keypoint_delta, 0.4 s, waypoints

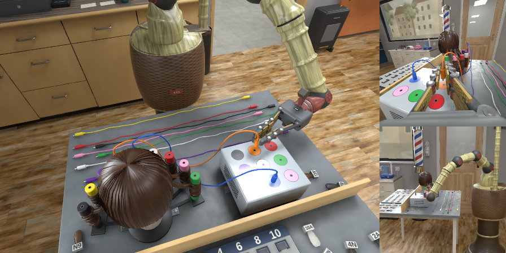R 202 520 428, -81 4 -58, -58 0 81, 12. Base. Camera 674, -2 74 68, 100 2 0

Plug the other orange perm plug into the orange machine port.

R500504500495499509508499490 B500500500
